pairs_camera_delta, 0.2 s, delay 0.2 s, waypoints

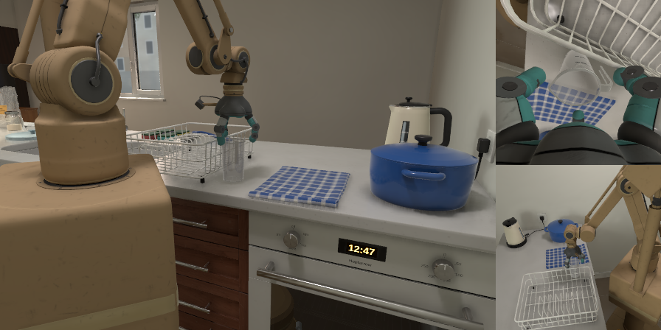R -44 -87 968, -2 96 28, 52 -23 82, 98, tips 0 -60 119, 53 31 116, -50 29 119. Camera 1156, 0 -97 -25

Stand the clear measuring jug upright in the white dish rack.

position x=+0 y=+8 z=+4 rotation rx=+2.6 ry=-0.1 rz=+1.5 grip=-11 thumb thumb_x=+0 thumb_y=+4 thumb_z=+1 index index_x=-6 index_y=-3 index_z=+4 middle middle_x=+2 middle_y=-1 middle_z=+0
